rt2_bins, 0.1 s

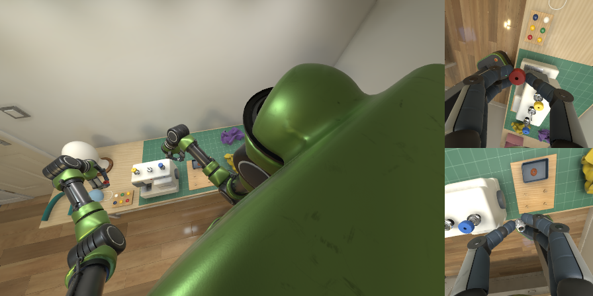R 525 -207 1072, -3 -3 -100, -69 -72 5, 9, tips 0 -13 145, 12 12 147, -12 13 146. L 703 122 1090, -17 10 -98, 82 -54 -19, 18, tips 0 17 145, 12 -18 146, -12 -17 146. Base. Camera 77 -55 1832, 33 -41 -85, -78 -62 0

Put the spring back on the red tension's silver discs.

0 141 144 130 128 128 127 255 128 128 128 128 128 128 128 128 128 128 128 128 128 128 128 251 128 128 128 128 128 128 128 128 128 128 128 128
